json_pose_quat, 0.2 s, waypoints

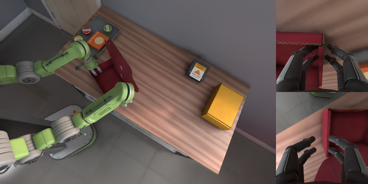R 570 -156 99, 6 18 -98, -6 98 17, 34, tips 18 -25 146, 18 25 147, -18 25 147, -18 -25 147. L 513 112 45, 14 -2 -99, -5 100 -3, 23, tips 19 22 150, 18 -18 149, -18 -17 149, -18 16 149. Base. Camera 473 -376 947, 21 23 -95, 86 -51 7
{"right": {"position": [0.570, -0.156, 0.099], "rotation": [0.033, -0.025, 0.995, 0.088], "gripper": 0.034, "thumb": [0.018, -0.025, 0.146], "index": [0.018, 0.025, 0.147], "middle": [-0.018, 0.025, 0.147], "ring": [-0.018, -0.025, 0.147]}, "left": {"position": [0.513, 0.112, 0.045], "rotation": [0.068, -0.027, 0.997, -0.014], "gripper": 0.023, "thumb": [0.019, 0.022, 0.150], "index": [0.018, -0.018, 0.149], "middle": [-0.018, -0.017, 0.149], "ring": [-0.018, 0.016, 0.149]}, "base": [0.000, 0.000, 0.000]}

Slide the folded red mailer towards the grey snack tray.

{"right": {"rotation": [0.032, -0.025, 0.995, 0.088]}, "left": {"position": [0.513, 0.112, 0.044], "gripper": 0.126, "thumb": [0.019, 0.100, 0.129], "index": [0.018, -0.096, 0.134], "middle": [-0.018, -0.099, 0.131], "ring": [-0.018, 0.102, 0.129]}}
